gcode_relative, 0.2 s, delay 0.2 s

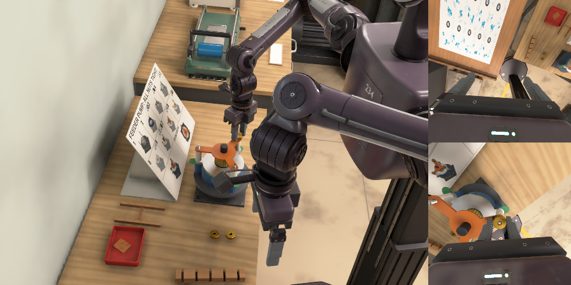R 314 -385 181, 0 1 -100, -79 -62 -1, 29. L 415 297 541, 0 0 -100, 0 -100 0, 110. Base. Camera 611 836 1245, -13 -74 -66, -99 14 4

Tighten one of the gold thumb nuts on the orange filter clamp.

T1 G91 G1 X0.1 Y0.0 Z0.0 A-0.2 B0.3 C-23.9 S0.0
